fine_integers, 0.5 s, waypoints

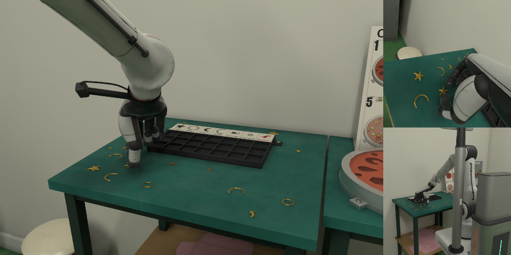R 519 171 858, -5 5 -100, 70 72 0, 10, tips 24 44 155, 25 89 157, 9 62 105, -14 57 94, -30 55 85. Base. Camera 16 -345 1198, 78 53 -34, 56 -83 -2
51945,17092,85837,-11555,-28507,-482,976,2438,4432,15501,2500,8915,15651,895,6161,10547,-1420,5721,9381,-2997,5509,8463,0,0,0

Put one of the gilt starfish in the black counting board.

51968,17241,84619,-11568,-28529,-517,936,2436,4437,15509,2501,8893,15669,877,6202,10527,-1454,5756,9343,-3007,5480,8455,5,-6,0
